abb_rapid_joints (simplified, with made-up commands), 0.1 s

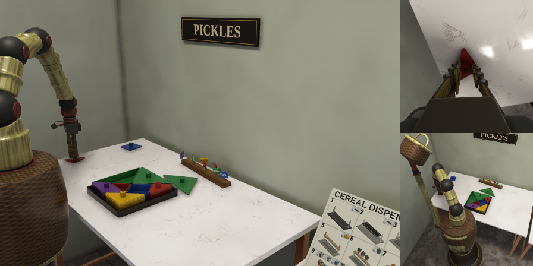R joints -33 39 35 72 0 34 61, 566 351 37, 0 0 -100, -46 -89 0, 28. Torso joints 329. Base. Camera -626 -1242 757, 79 53 -31, 56 -83 -1
MoveAbsJ [-33.2,39.0,34.9,71.7,-0.2,34.2,60.7], v10, fine, tool0;
g_MoveTo 28.2;
Set_torso [329.5];
Set_base [0.0,0.0,0.0];

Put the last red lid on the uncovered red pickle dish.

MoveAbsJ [-33.2,39.3,34.9,71.6,-0.2,33.9,60.7], v30, fine, tool0;
g_MoveTo 28.4;
Set_base [0.1,0.0,0.0];
